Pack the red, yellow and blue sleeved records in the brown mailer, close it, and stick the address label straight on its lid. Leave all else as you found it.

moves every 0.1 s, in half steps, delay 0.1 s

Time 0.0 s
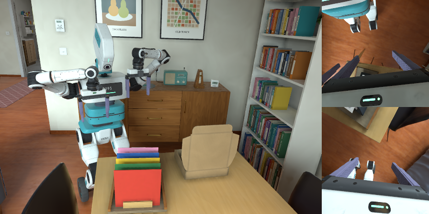C520 R415632548500600500413500450128e341578548 L471612598500600500587500550128e509557662

hold
R500496500 L500496500
R500488500e500488500 L500488500e500488500
R500476500e500474500 L500476500e500474500
R500464500e500464500 L500464500e500464500
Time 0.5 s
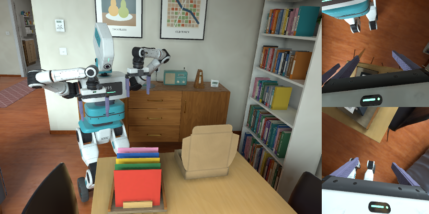C520 R415630548500600500413500450128e341577548 L471609598500600500587500550128e509556662

R500456500e500460500 L500456500e498460500
R500450500e501456502 L500450500e498458500
R500454500e502458500 L500454500e498460500
R500460500e500462500 L500460500e500460500
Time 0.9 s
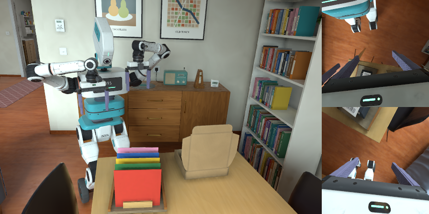C520 R415620548500600500413500450128e341568548 L471599598500600500586500550128e509547662

R500462500e500462500 L500462500e500460500
R500464500e500462500 L500464500e500462500
R500466500e500462500 L500466500e502464500
R500462500e500462500 L500464500e502462500
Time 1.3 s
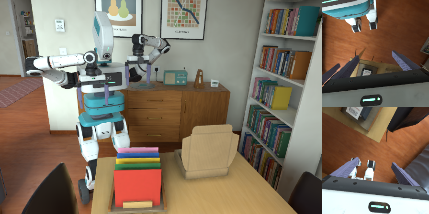C520 R415612548500600500413500450128e341559548 L471591598500600500587500550128e509538662

R500460500e500460500 L500460500e500460500
R500460500e500460500 L500460500e500460500
R500460500e500460500 L500460500e500460500
R500462500e500462500 L500462500e500460500
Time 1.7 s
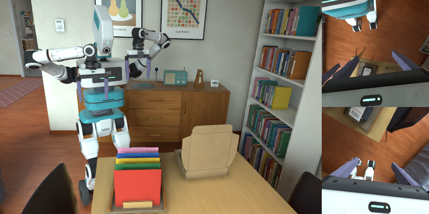C520 R415603548500600500413500450128e341550548 L471582598500600500587500550128e509530662

R500462500e500462500 L500460500e500460500
R500462500e500462500 L500462500e500460500
R500462500e500460500 L500464500e502462500
R500468500e498462500 L500470500e502462500
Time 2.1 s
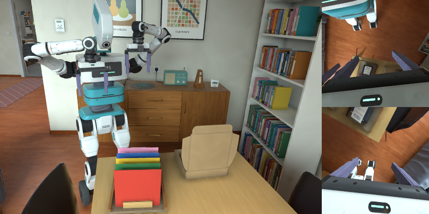C520 R415594548500600500413500450128e341542548 L471573598500600500587500550128e509521662

R500480500e499472498 L500480500e504470501
L500492500
hold
hold
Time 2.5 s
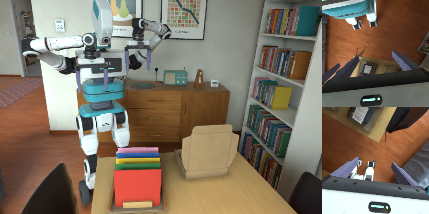C520 R415591548500600500413500450128e341536548 L471570598500600500587500550128e510515662

hold
hold
R500498500 L500498500
B502500506
B504500516
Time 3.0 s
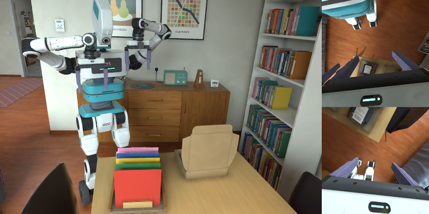C520 R415590548500600500414500449128e342536547 L471570599500600500586500551128e510515662

B507500528
R502500500 B510500539
R502500500 L502500500 B512501548
B514501557
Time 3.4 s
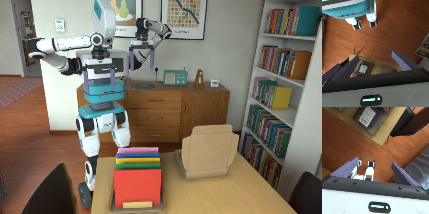C520 R430590547500600500420500440128e357536538 L480570604500600500580500560128e511515671

B517501564
R502500500 B518501570
L502500500 B519501573
B519501576
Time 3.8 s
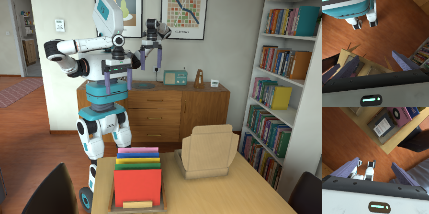C520 R454591549500600500432500426128e379536528 L492570614500600500568500574128e510515684

B519502577
B519502575
B519501572
B517501568
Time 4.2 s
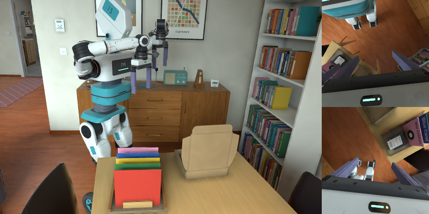C520 R486590560500600500454500411128e424536520 L506570632500600500546500589128e505515707

B515501561
B514501553
B512500545
L499500498 B509500535
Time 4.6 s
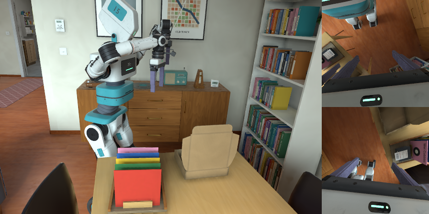C520 R503590570500600500468500405128e445536520 L512570645500600500532500595128e500515716

L499500498 B506500524
R498498500 B503500512
R499498498 L500500498 B503500503
B508500499
